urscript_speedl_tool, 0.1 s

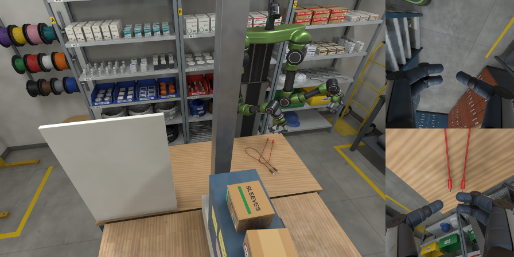R 577 1012 1186, 3 99 11, -92 -2 39, 21, tips 0 -20 130, 12 19 131, -12 19 131. L 1067 962 1360, 7 97 -21, 95 0 30, 22, tips 0 20 130, 12 -19 131, -12 -19 130. Base. Camera 1113, -2 63 78, 100 3 0

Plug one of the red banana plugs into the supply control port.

speedl(in_tool([0.009, 0.005, 0.075, 0.00, 0.00, 0.00]), a=5) # right
rq_move(212) # right
set_thumb([0.000, 0.000, 0.000]) # right
set_index([0.000, 0.000, 0.000]) # right
set_middle([0.000, 0.000, 0.000]) # right
speedl(in_tool([0.000, 0.000, 0.000, 0.00, 0.00, 0.00]), a=5) # left
rq_move(211) # left
set_thumb([0.000, 0.000, 0.000]) # left
set_index([0.000, 0.000, 0.000]) # left
set_middle([0.000, 0.000, 0.000]) # left
set_base([0.000, 0.000, 0.00])
